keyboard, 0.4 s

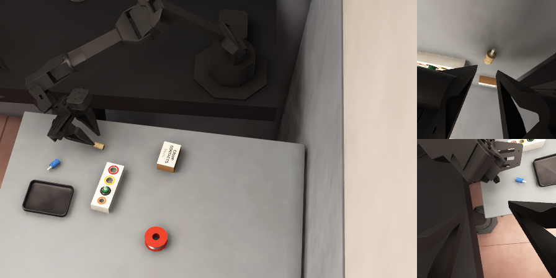R -420 1333 1044, 62 78 5, -4 10 -99, 66. L -206 1469 988, 67 70 -25, 36 -1 93, 30. Camera 2351, 5 83 56, 100 -6 0

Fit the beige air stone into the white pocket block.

L> f22 w1
